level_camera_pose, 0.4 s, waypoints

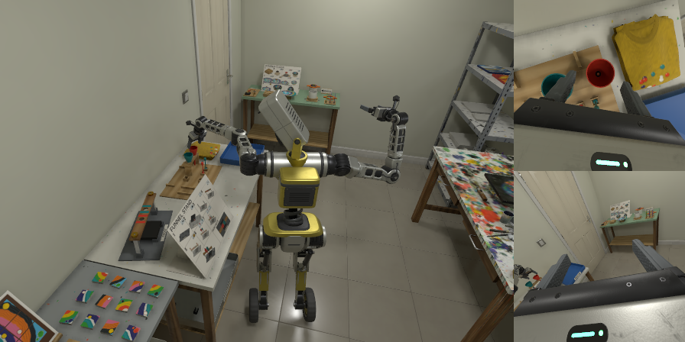R 641 604 1568, -36 9 93, 93 13 34, 110. L -384 962 1756, -34 90 29, 65 0 76, 80. Base. Camera 1929, 2 55 83, 100 -3 0
R660651642464509593593513534110 L404741689466590529565500576080 B500500500

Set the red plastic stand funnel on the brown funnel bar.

L400751693466589530565500576080
